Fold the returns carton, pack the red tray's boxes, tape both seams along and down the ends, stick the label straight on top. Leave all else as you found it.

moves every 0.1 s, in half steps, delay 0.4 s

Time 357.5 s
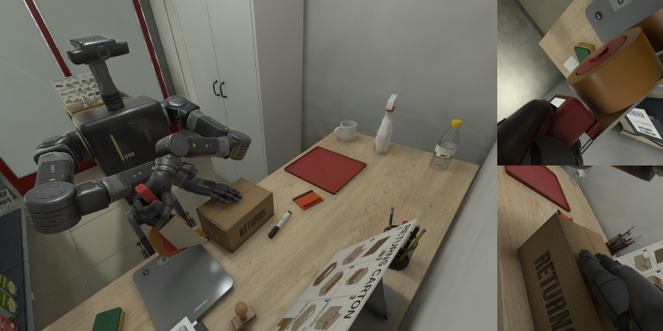C534 R450646403519596481598481498030t556604574i527644597m504653602r482645597l461621588e373585349 L435603344541524412584452526000t514440604i520461577m506465576r491473572l481473571e474610447

Ri501477518 L523494523514492484500
Ri501477518 L514496512
hold
L506500503508500497500
Ri500477519
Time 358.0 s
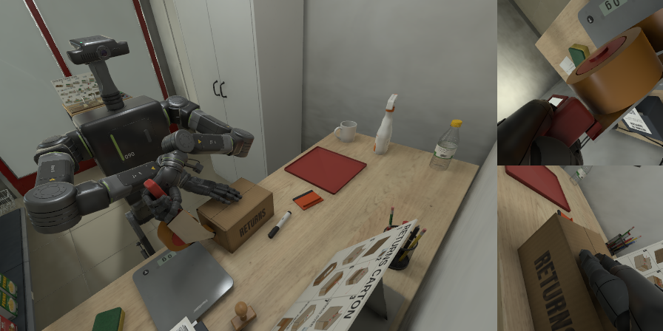C534 R450646403519596481598481498030t556604574i526644597m504653602r482645597l461621588e372585349 L440603349544524414581447527000t514440604i521461577m506465576r491473572l481473571e478607451

hold
hold
L505506503
L505508503
Rm501490511 L505486503
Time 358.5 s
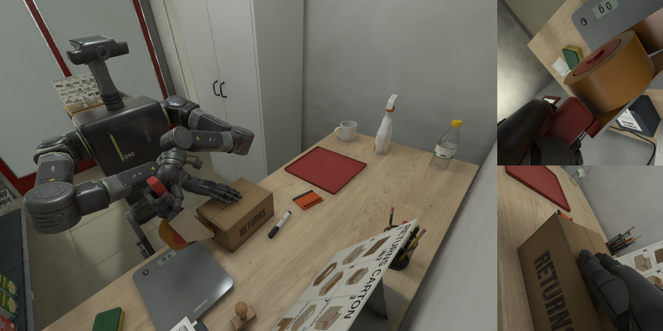C534 R450646403519596481598481499030t556604574i527644596m505653602r482645597l461621588e373585349 L441603349546524415579446528000t514439604i521460578m506465576r491473572l481473571e478607451

Rl500499500 L505454503
L506436501
Ri500476520m501491509 L506440503506502497500
Rl499504495 L511446509500504502500
L514448516493506509500
Rm501490510 L517450520488508516500
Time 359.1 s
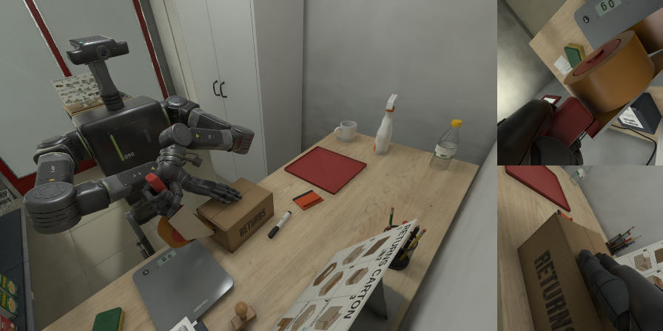C534 R450646403519596481598481499030t556604574i527644596m505654602r482645597l461619590e373585349 L441597349547524415579446528000t514439604i521460578m506465576r491473572l481473571e478604450

L517454522485508520500
Rm501490510 L533464536481504521500
L547478550481502521500
L547498548484500516500
L535508535489500512500
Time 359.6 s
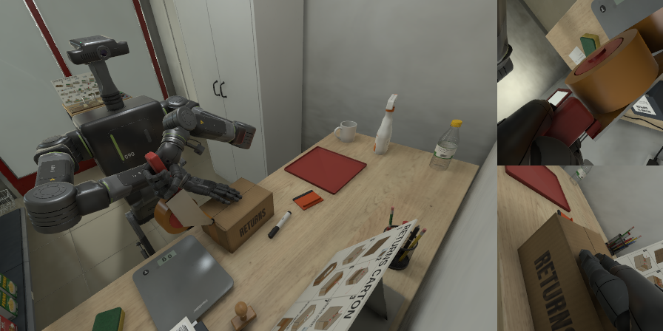C534 R450646403519596481598481498030t556604574i526644597m504653602r482645597l461620588e373585349 L444585352541521411585456529000t514439604i521461577m506465576r491473572l481473571e481602454

L530510530493500509500
Ri501476519 L539502537493500509500
L549498548493500509500
Rm502491509 L552496551491500509500
L537498535
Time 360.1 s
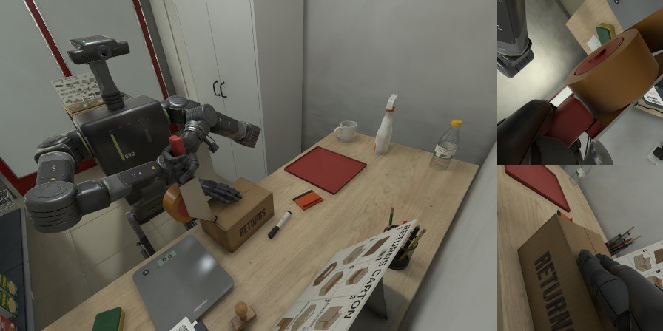C534 R450646403519596481598481498030t556604574i526643597m504653602r482645597l461621588e372585349 L453583362538514409590471533000t514439604i521461577m506465576r491473572l481473571e485610468

hold
Ri501477518
Ri502477518
L499502496498500500500
hold
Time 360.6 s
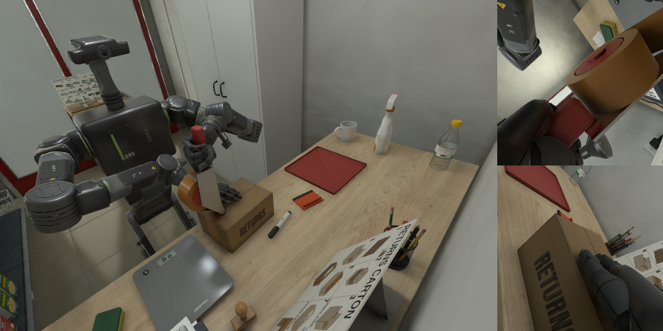C534 R450646403519596481598481498030t556604574i526643597m504653603r482645597l461621588e372585349 L462583372537512408591478534000t514440604i521461577m506465576r491473572l481473571e487612482

Rm502491509
hold
R495514495m503491508
R509478493499500522500
R512456496i501478517
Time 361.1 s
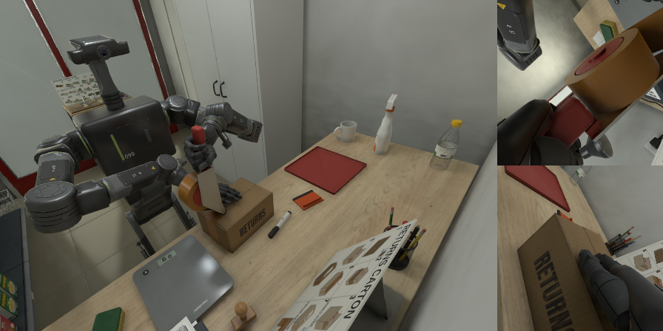C534 R450646403519596481598481498030t556604574i526643597m504653602r482645597l461621588e373585349 L462583371537511408591478534000t514440604i521461577m506465576r491473572l481473571e487612482

R503452504m500494506e514446512 Le498504500
R475468524i499486509m498503497e512462511
R446482550i499494504m498507494e514478510
R432498564i499512492m498508493e518496512
R438514559i499519487m499505495e522512515
R457528538i499517487m500502497e517518510 L510500511494500503500
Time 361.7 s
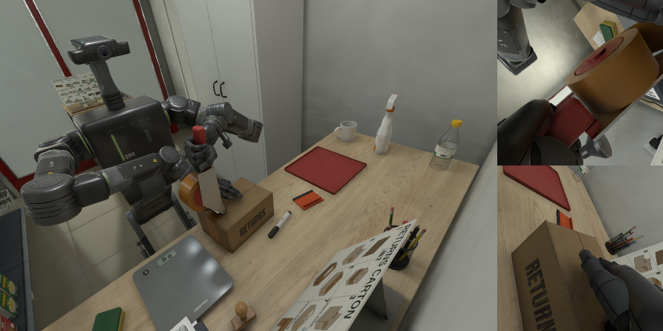C534 R452639403511597481599488498015t556604574i528623614m506644611r482645597l460621588e374576351 L462583371537512408591478534000t514440604i521461577m506465576r491473572l481473571e487612481

R474540518i499509492l500499500 L532500526489500508500
R486542500i500507492m500501499 L548500544486500512500
R487542492 L554500551484500512500
R488536489i501502498m500499501l499504495 L554502553484500512500
Ri501501500m500497503 L554502551486500512500
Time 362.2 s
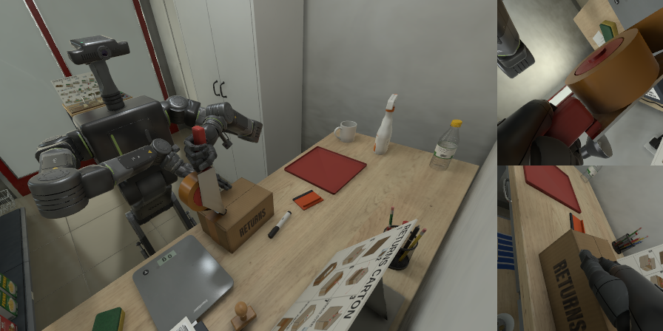C534 R439641415510598480599490498026t556604574i527637603m504652603r482645597l460621588e378579354 L463583372537511408592480534000t514439604i521461577m506465576r491473572l481473571e488613485

Ri501499502m500496505 L556504551486500512500
Ri501497504 L556506551486500512500
Ri500494508m500494508r500499502 L558506553486500512500
Ri500494507m500494509 L556506555488500512500
Ri499494507m501493509r500498502 L556508553488500512500
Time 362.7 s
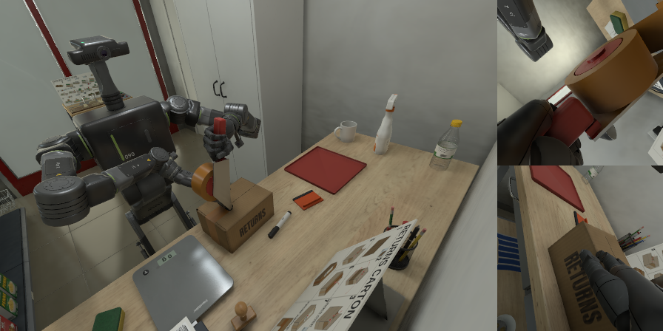C534 R437647414513597480599486499035t556604574i527648591m504659594r482646596l461620589e377583352 L475582384536505407593494536000t514439604i521461577m506465576r491473572l481473571e486617503

Ri499493507m501492510 L556510553488500512500
Ri498492508m501489512 L555512549486500512500
Ri498498501m502489513 L555512549487500510500
Ri498498500 L553514549487498510500
Rm502489513r500501500 L553514549487498510500
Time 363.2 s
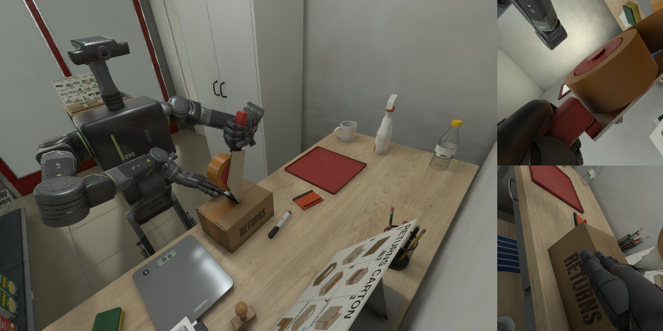C534 R438646415514597481599485499032t556604574i528643598m503658596r482645597l460620588e377584352 L490583399536498407593510535000t514439604i521461577m506465576r491473572l481473571e480624514

Ri497498500 L553518549488500512500
Ri497496502m503488513 L558518551487500510500e475526506
Ri496496503m503488514 L555518549489500510500
Ri496497502m503487514 L553518547489500510500
Ri496498503m503487514 L549520546489500510500
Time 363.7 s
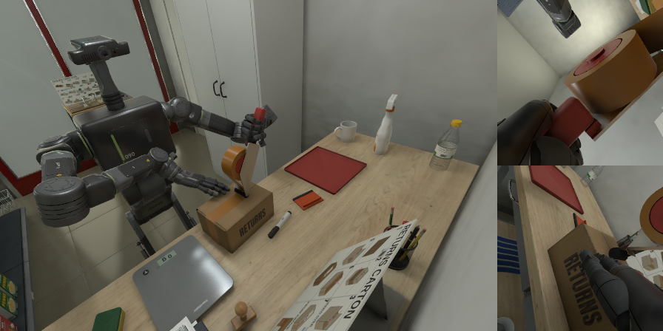C534 R437646415515597480599485500032t556604574i529643596m503658597r482645597l460621588e377584352 L501586410537491407591523534000t514439604i521460577m506465576r491473572l481473571e472634517

Rm504486515 L549520546489500510500
Ri495498504m504485515 L556520553486498512500e483526476
Rm504485516 L570524565480498519500e482532456
Ri495497504m504484516 L572538567475500524500e478538444
Ri494497504m504482517 L562554556473500524500e477536439
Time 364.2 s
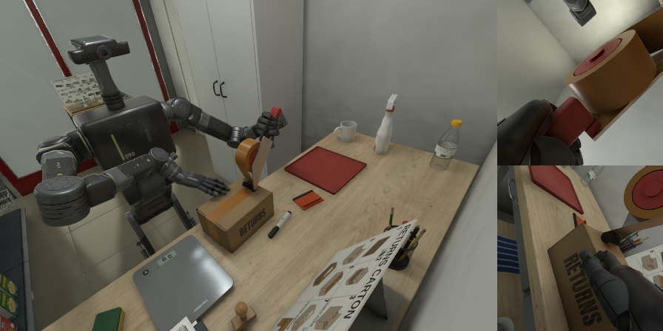C534 R438646415515597480599485500031t556604574i528643595m503657597r482645598l460621588e377583352 L513589423538485409588537530000t514439604i521460577m506465576r491473572l481473570e467640517

L541560537475500524500e472536443
Ri494497504m505480518 L523556517479500523500
Ri494498502 L506538501482500519500
Ri494499501 L492516489486500512500
Ri494500500m506481517 L488500486491500507500
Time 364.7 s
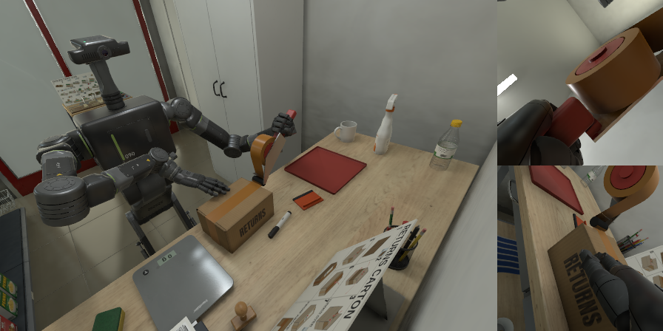C534 R438646415515597480599484500030t556604574i528642598m503656599r482645598l460621588e376583352 L528598438541475412580556522000t514440604i521461577m506465576r491473572l481473571e461648505

Rm506481518 L490494487495500507500
hold
Ri494501499m507480518
Ri493501499m507479519l500499500
Rm507478520 L497494494
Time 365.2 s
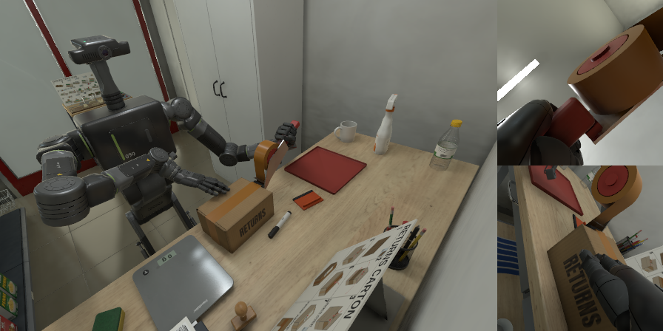C534 R438646415516597480599484500030t556604574i527642599m503655600r482645598l460621588e376583352 L529605438543470415575565515000t514440604i520461577m506466576r490472572l481473571e457652500

Rm507477520 L497482492
Rl499504495 L497476492t505475475
Ri493501498m507476521 L499502494
Rm508476521 L499542496e484512474
Ri492502497m508475521 L499560494e480516471
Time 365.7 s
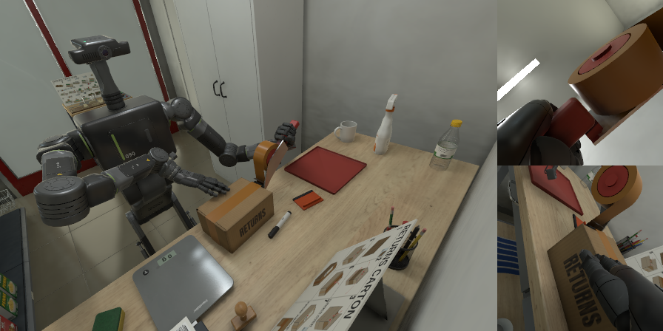C534 R438646415515597480599484500030t556604574i528642599m503655599r482645598l461618591e376583352 L529604438543470415574565515000t514440604i520461577m505466576r490472572l481473571e457652500

L501550496
L518530512
Rm508474522 L535512532500500502500
Ri491503497 L542474541509498495500
Rm508473522 L536440539518498487500
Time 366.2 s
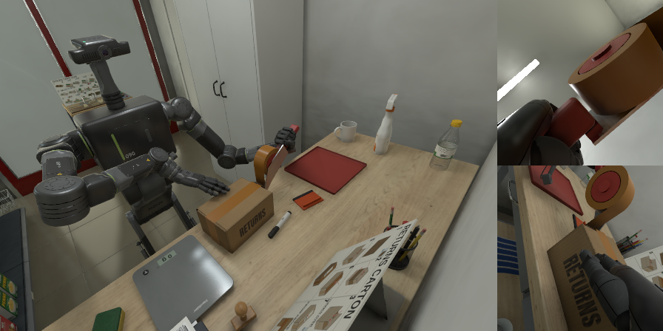C534 R438646415516597480599484500030t556604574i528642598m503655600r482645598l460620588e376583352 L529612438543470415574565515000t514440604i520461577m506466576r490472572l481473571e455653497

Ri491503496 L531426532520498485500
Ri492505494m509472523 L528432528514498488500
R495518491i492504495 L528440526511498492500e543456530
Rm509471523 L526444525509500495500
Ri492504494 L518462516506500499500t506476475
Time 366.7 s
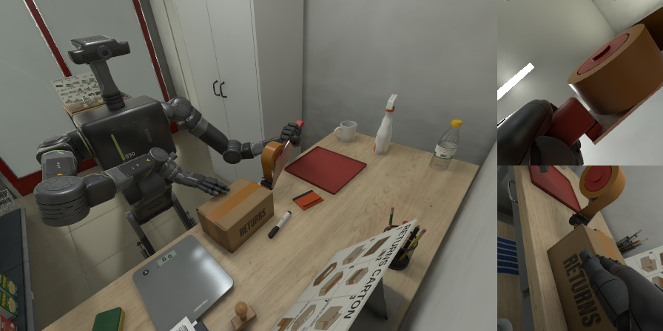C534 R438646415516597480599484500030t556604574i527642599m504655600r482645598l460621588e377583352 L537606447542474413579558521000t514440604i520461577m506466576r490472572l481473571e464646502

hold
Rm508470524
hold
Ri492505493
Ri492505492
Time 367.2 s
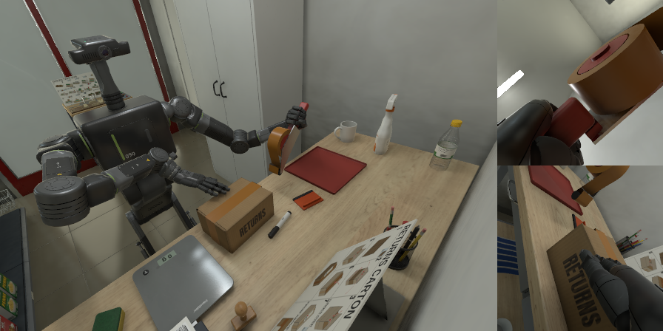C534 R438646415516597480599484500030t556604574i527642599m504655600r482645598l460621588e376583352 L542596452541477412582552524000t515439604i521461577m506466576r490472572l481473571e472638507

Ri492505492m508470523
Ri492505491 L499500496
Ri492505491m508469524 L501500496
Ri492505490
Ri492506489
Ri492506489m509470523
Ri500501498
R494514497i502497505m505470522 L500488486505498507500
R499498496i502496507m504471522 L503470463515492518500
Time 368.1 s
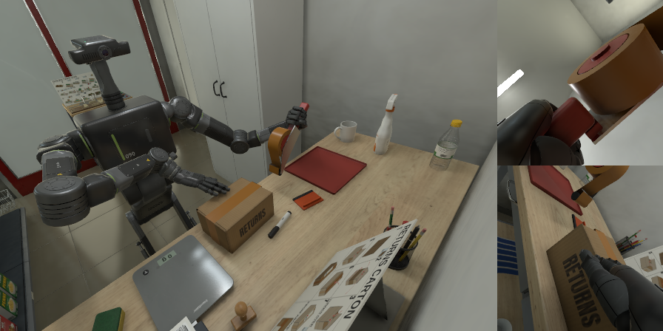C534 R438646414516597480599484500030t556604574i526644596m504654601r482645598l460621588e376583352 L542596451541477412582552524000t515439604i521461577m506466576r490472572l481473571e472638506

R499478496i503497506 L506454441522488527500
R493458495m503473520l500499500e500454502 L508452430525486533500
R487440482499502506500i504499502m502475517e485446494 L510458428523484535500e507486509
R492424457495506491500m500482511e463448481 L510466430523484535500e519472518
R499418434492510475500m496501500l499504495e443462470 L509474432523486533500e523464519
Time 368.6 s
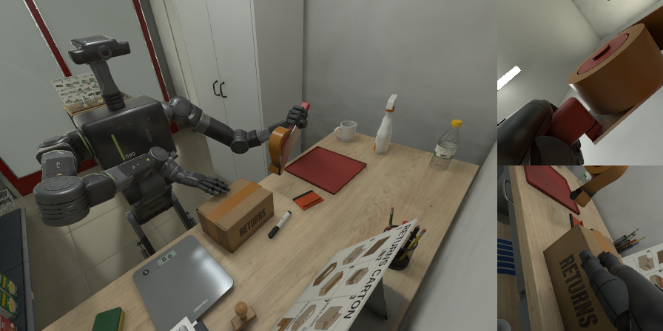C534 R439644414515597480599484498028t556604574i523645594m509649606r482645598l460621588e376581352 L543594447545485412578555530000t515439604i521461577m506466576r490472572l481473571e472638507

R501420419491512465500m494520487e428474464 L511484434523486535500e527458520
R496432412493512461500m494523484e418490461 L513496434523486535500e526456513
R493444406493512461500m496517486 L513504432523486537500e529452506
R486458401494512460500m498510491 L513514432521486535500e528452500
R481474396497512462500m499507493 L513522432521484535500
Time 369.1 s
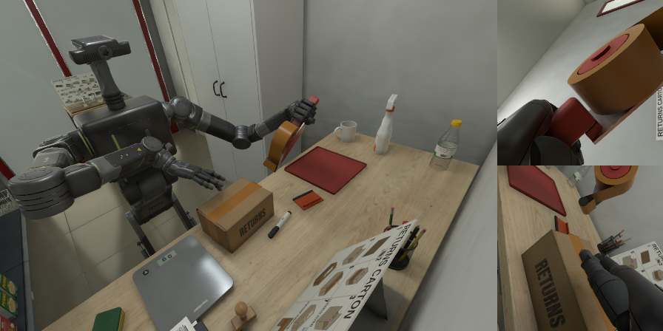C534 R439628405522595476597477495017t556604574i527644597m509627623r482645598l461619590e366572347 L547588431555515418558565550000t515439604i521461577m506466576r490472572l481473571e477631511

R476486388496512460500m500505495 L513534434521484535500
R472500385499512462500 L509540434521482535500
R466514388499512464500e380562490 L505552435521482535500
R464524388499512466500e387560502 L503560433521482535500
R463532392500512470500e398552508 L501570433521482535500
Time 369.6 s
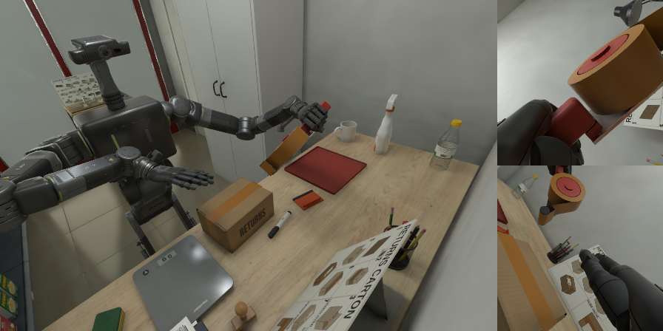C534 R438617381548582469584447487029t556604574i527644597m504652604r482645598l460620588e341578338 L551593415556544430533566568000t515439604i521461577m506466576r490472572l481473571e483620510

R463538392500510472500e407552515 L497580432521478533500
R461542392500510474500e422544519 L491588433521476531500
R459546395501508476500e434542521 L483592436520474529500
R457548397499508478500e446534520 L477594437518474528500
R458552399499508480500e460534518 L471598439517472524500
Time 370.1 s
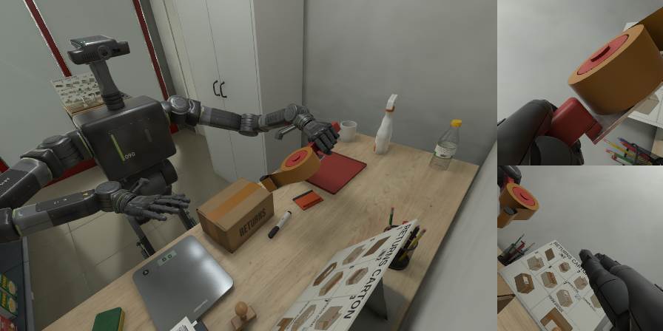C534 R431621354565566463564426480030t556604574i527644597m504653602r482645598l460620588e315591338 L552609400549570448505558582000t515439604i521461577m506466576r490472572l481473571e487615500

R460550401497508480500e474528514 L466598442515470522500
R460552401498506482500e485524510 L460598445513466520500e466546428
R467542420498504484500l500502497 L464596457510470515500
R480524454 L476594475
L491580495
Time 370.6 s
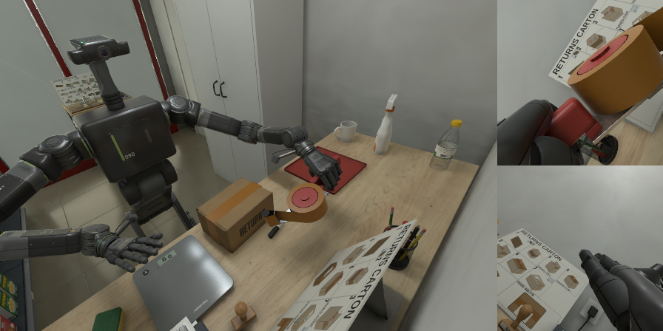C534 R422633329573554458548416477030t556604574i527644597m504653602r482645598l460621588e302599342 L548633385541586470477542588000t515439604i521461577m506466576r490472572l481473571e484620485

L497560505
L499536504
L498514502
L498502500
L496498501498500502500
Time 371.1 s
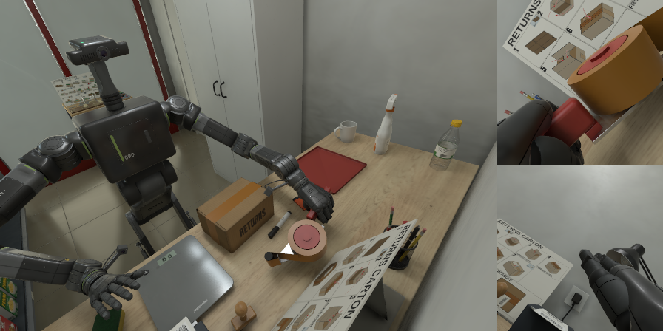C534 R417640316577547456541412477030t556604574i527644597m504653602r482645598l461620588e301602343 L543656379539591483460533585000t515439604i521461577m506466576r490472572l481473571e478629477

hold
R498498502 L498496502
hold
L499494504
R499498504 L499492506
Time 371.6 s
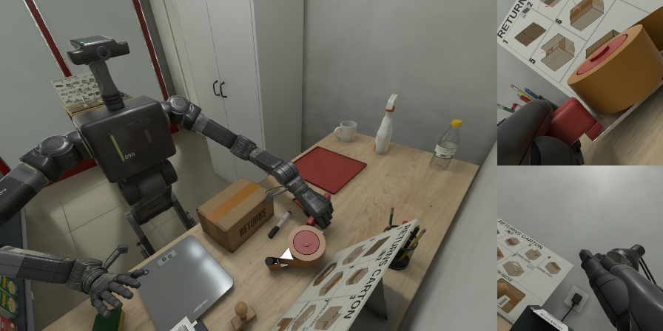C534 R417639316576547456541412476030t556604574i527644597m504653602r482645598l461620588e302602343 L542659379538591482460534585000t515439604i521461577m506466576r490472572l481473571e477630476

hold
hold
L498494502498500500500
hold
hold
L500496502t499508507i500501505m500497510r500496512l501495510
